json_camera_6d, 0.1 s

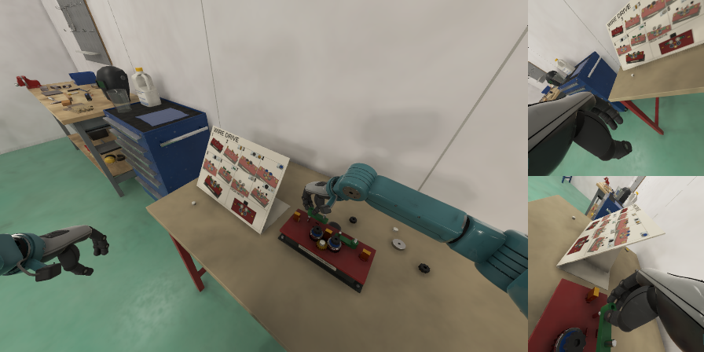R 161 110 628, 2 77 64, -44 -56 70, 10, tips 15 35 124, 24 61 125, 5 59 125. L -408 202 450, -1 79 61, 11 60 -79, 33, tips 16 -23 125, 24 -70 126, 7 -70 126. Base. Camera 599, 0 -79 -61
{"right": {"position": [0.161, 0.110, 0.628], "rotation": [-0.896, 0.294, -0.332, -0.443, -0.563, 0.697], "gripper": 0.010, "thumb": [0.015, 0.035, 0.124], "index": [0.024, 0.061, 0.125], "middle": [0.005, 0.059, 0.125]}, "left": {"position": [-0.408, 0.202, 0.450], "rotation": [0.994, -0.063, 0.092, 0.111, 0.604, -0.789], "gripper": 0.033, "thumb": [0.016, -0.023, 0.125], "index": [0.024, -0.070, 0.126], "middle": [0.007, -0.070, 0.126]}, "base": [0.000, 0.000, 0.000]}

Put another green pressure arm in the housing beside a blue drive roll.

{"right": {"position": [0.161, 0.112, 0.629], "rotation": [-0.889, 0.302, -0.343, -0.457, -0.560, 0.691], "gripper": 0.000, "thumb": [0.016, 0.052, 0.118], "index": [0.022, 0.051, 0.122], "middle": [0.005, 0.050, 0.120]}, "left": {"position": [-0.408, 0.202, 0.450], "rotation": [0.994, -0.063, 0.092, 0.111, 0.604, -0.789], "gripper": 0.032, "thumb": [0.015, -0.023, 0.125], "index": [0.024, -0.070, 0.126], "middle": [0.007, -0.071, 0.126]}, "base": [0.000, 0.000, 0.000]}
